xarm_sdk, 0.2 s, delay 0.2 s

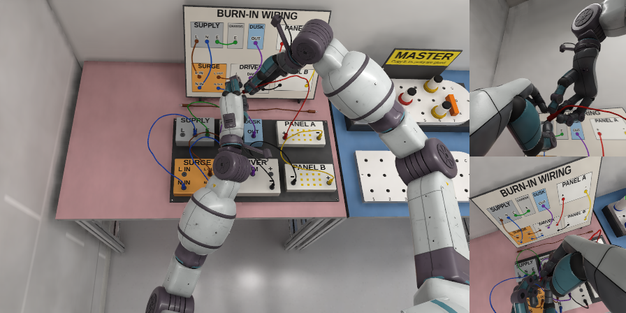R 790 -85 323, -13 75 -64, 50 -51 -70, 0, tips 22 46 153, 33 63 155, 9 70 154. L 799 -57 303, 79 -45 -41, -54 -22 -81, 11, tips 25 -36 133, 26 -81 135, 9 -54 93. Base. Camera 216 198 1201, 38 -18 -91, -28 -96 7
right.set_servo_cartesian([790.3, -84.9, 322.6, -132.6, -18.3, 26.0])
right.set_gripper_position(1)
right.move_thumb(21.8, 46.3, 152.7)
right.move_index(33.1, 63.2, 154.7)
right.move_middle(9.2, 70.5, 154.0)
left.set_servo_cartesian([799.3, -57.3, 303.4, -116.8, -24.6, -107.7])
left.set_gripper_position(80)
left.move_thumb(24.5, -35.9, 133.1)
left.move_index(26.1, -80.6, 135.3)
left.move_middle(8.6, -54.3, 92.6)
base.move(0.0, 0.0, 0.0)

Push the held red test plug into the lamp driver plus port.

right.set_servo_cartesian([770.4, -99.6, 327.0, -138.9, -20.2, 36.7])
right.set_gripper_position(0)
right.move_thumb(22.3, 55.3, 150.4)
right.move_index(32.4, 60.9, 154.0)
right.move_middle(8.9, 65.7, 152.1)
left.set_servo_cartesian([814.3, 6.0, 283.7, -127.4, -25.1, -98.4])
left.set_gripper_position(99)
left.move_thumb(24.5, -33.9, 133.1)
left.move_index(26.1, -82.5, 135.3)
left.move_middle(8.6, -54.1, 92.0)
